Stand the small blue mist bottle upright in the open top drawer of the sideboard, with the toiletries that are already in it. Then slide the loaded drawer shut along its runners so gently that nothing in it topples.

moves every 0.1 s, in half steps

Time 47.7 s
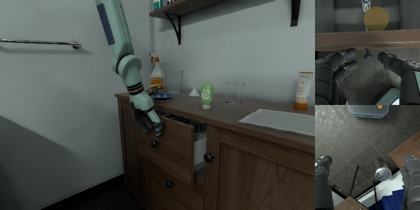C513 R513481233500600500513500599152t500408677i515590678m485590678e444382186 L492568415528593522563500422044t500534677i515468678m485468678e449420378

L567496553510504488500
L560496548510504490500i500499501
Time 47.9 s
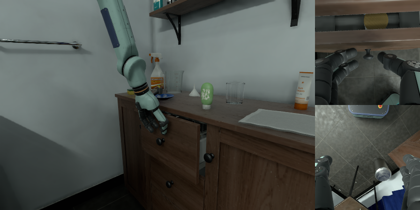C513 R513481233500600500513500599152t500408677i515590678m485590678e444382186 L497569420531592524562499422043t500534677i515468677m485468678e449422380

L554494541510502492500
L544494533508502492500
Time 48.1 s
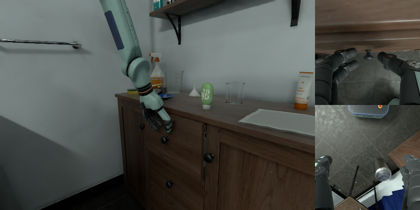C513 R513481233500600500513500599152t500408677i515590678m485590678e444382186 L502569423533591526562500422044t500534677i515468678m485468678e451424380

L535496527i500498501
L525496521
